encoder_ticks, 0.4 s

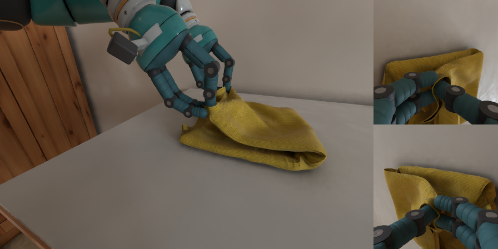R joints 141 -5 -106 64 113 -101 -5, 403 104 873, 16 -61 -78, 1 79 -61, 0, tips 0 -8 144, 12 6 146, -12 6 146. L joints 84 61 -50 90 -71 72 -50, 546 105 871, -6 -61 -79, -1 -79 62, 0, tips 0 6 144, 12 -6 145, -12 -6 145. Torso joints 392. Base. Head 24 26. Camera 181 37 949, 82 37 -44, 41 -91 0
3650,1990,840,2774,3338,903,1994,0,0,-8,144,12,6,146,-12,6,146,3006,2744,1481,3077,1243,2867,1479,0,0,6,144,12,-6,145,-12,-6,145,392,0,0,2048,2321,2342

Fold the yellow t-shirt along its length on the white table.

3623,1931,826,2684,3326,883,1965,0,0,-3,142,12,4,145,-12,3,144,2973,2751,1489,3066,1254,2858,1439,0,0,-4,139,12,3,141,-12,3,141,392,0,0,2048,2321,2342
